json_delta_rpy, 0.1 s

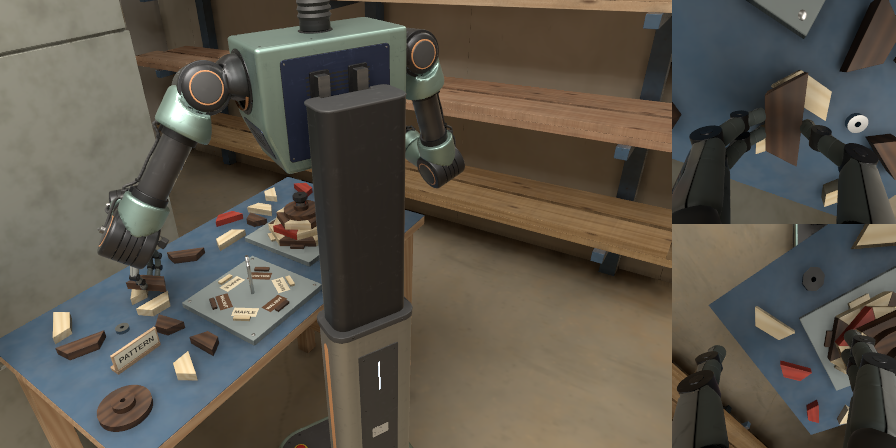R 377 -300 183, 0 0 -100, 0 100 0, 126, tips 0 -75 146, 12 74 147, -12 74 147. L 343 417 75, 0 0 -100, -79 61 0, 36, tips 0 26 145, 12 -27 147, -12 -27 147. Base. Camera -936 446 883, 78 -37 -50, -45 -89 -6

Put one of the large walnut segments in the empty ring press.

{"left": {"position": {"x": -16.3, "y": -19.2, "z": -1.2}, "rotation": {"roll": 0.1, "pitch": -0.1, "yaw": -8.3}, "grip": 0.16}}
